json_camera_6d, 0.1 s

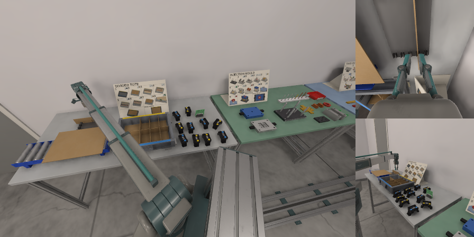R -664 -44 1032, 0 72 70, -14 -69 71, 19. Base. Camera 799, 0 -71 -70
{"arm": {"position": [-0.664, -0.044, 1.032], "rotation": [-0.990, 0.102, -0.102, -0.144, -0.690, 0.710], "gripper": 0.019}, "base": [0.000, 0.000, 0.000]}

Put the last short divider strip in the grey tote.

{"arm": {"position": [-0.677, -0.048, 1.037], "rotation": [-0.981, 0.135, -0.141, -0.195, -0.685, 0.702], "gripper": 0.019}, "base": [0.000, 0.000, 0.000]}
